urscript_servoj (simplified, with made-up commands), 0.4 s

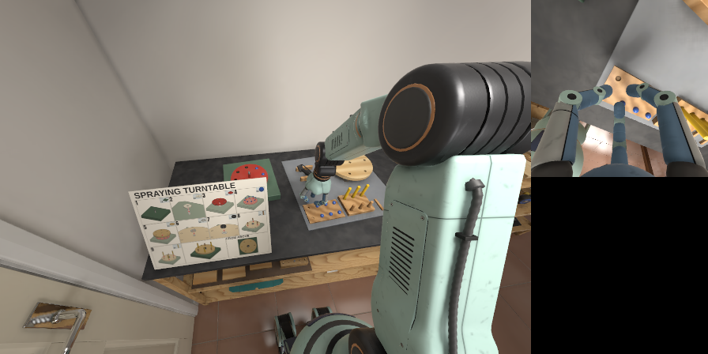R joints 7 22 113 2 35 78, 439 -53 87, 3 0 -100, 6 -100 0, 24, tips 0 -20 146, 17 10 147, -17 10 146. Torso joints 274. Base. Camera 51 199 692, 66 -10 -74, -14 -99 0
servoj([0.1181, 0.3925, 1.9680, 0.0376, 0.6113, 1.3602])
rq_move(212)
set_thumb([0.000, -0.020, 0.146])
set_index([0.017, 0.010, 0.147])
set_middle([-0.017, 0.010, 0.146])
set_torso([0.274])
set_base([0.000, 0.000, 0.0000])

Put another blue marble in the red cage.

servoj([0.2168, 0.3441, 2.0858, 0.0537, 0.5658, 1.3130])
set_middle([-0.018, 0.009, 0.147])
